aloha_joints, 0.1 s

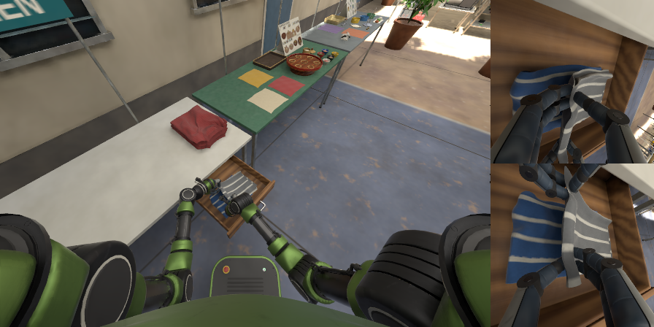R joints -39 -1 90 17 -70 60, 467 71 755, 65 8 -76, 65 -57 50, 0, tips 0 -10 146, 12 6 147, -12 7 148. L joints 8 -7 90 70 -47 97, 542 161 765, 41 -29 -86, 66 -56 50, 0, tips 0 10 145, 12 -7 146, -12 -7 146. Torso joints 638. Base. Head 0 55. Camera 105 1 1633, 57 0 -82, 0 -100 0
[0.140, -0.124, 1.571, 1.214, -0.816, 1.689, 0.00, 0.000, 0.010, 0.145, 0.012, -0.007, 0.146, -0.012, -0.007, 0.146, -0.686, -0.025, 1.577, 0.298, -1.216, 1.049, 0.00, 0.000, -0.010, 0.146, 0.012, 0.006, 0.147, -0.012, 0.007, 0.148, 0.638, 0.000, 0.000, 0.000, 0.000, 0.960]

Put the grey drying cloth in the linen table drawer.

[0.158, -0.138, 1.578, 1.195, -0.832, 1.689, 0.00, 0.000, -0.020, 0.125, 0.012, 0.019, 0.132, -0.012, 0.017, 0.133, -0.702, -0.027, 1.566, 0.319, -1.206, 1.053, 0.00, 0.000, 0.026, 0.123, 0.012, -0.020, 0.132, -0.012, -0.023, 0.131, 0.638, 0.000, 0.000, 0.000, -0.001, 0.957]
